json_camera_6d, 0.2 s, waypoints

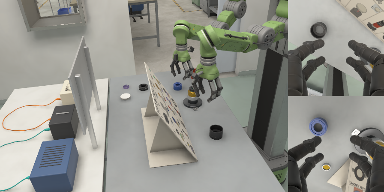R 206 -116 1408, 8 85 52, 65 35 -68, 51, tips 18 -33 146, 18 34 146, -18 34 146, -18 -33 146. L 264 -5 1091, 9 84 53, -65 -36 68, 42, tips 18 29 147, 18 -29 147, -18 -29 146, -18 29 147. Base. Camera 1625, -8 -85 -53
{"right": {"position": [0.206, -0.116, 1.408], "rotation": [0.759, -0.392, 0.521, 0.647, 0.354, -0.676], "gripper": 0.051, "thumb": [0.018, -0.033, 0.146], "index": [0.018, 0.034, 0.146], "middle": [-0.018, 0.034, 0.146], "ring": [-0.018, -0.033, 0.146]}, "left": {"position": [0.264, -0.005, 1.091], "rotation": [-0.758, 0.404, -0.512, -0.646, -0.356, 0.675], "gripper": 0.042, "thumb": [0.018, 0.029, 0.147], "index": [0.018, -0.029, 0.147], "middle": [-0.018, -0.029, 0.146], "ring": [-0.018, 0.029, 0.147]}, "base": [0.000, 0.000, 0.000]}

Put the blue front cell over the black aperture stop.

{"right": {"position": [0.197, -0.114, 1.452], "rotation": [0.608, -0.460, 0.648, 0.790, 0.267, -0.552], "gripper": 0.051, "thumb": [0.018, -0.033, 0.146], "index": [0.018, 0.033, 0.146], "middle": [-0.018, 0.034, 0.146], "ring": [-0.018, -0.033, 0.146]}, "left": {"position": [0.264, -0.003, 1.090], "rotation": [-0.757, 0.414, -0.506, -0.646, -0.355, 0.676], "gripper": 0.042, "thumb": [0.018, 0.029, 0.147], "index": [0.018, -0.029, 0.147], "middle": [-0.018, -0.029, 0.146], "ring": [-0.018, 0.028, 0.146]}, "base": [0.000, -0.001, 0.001]}
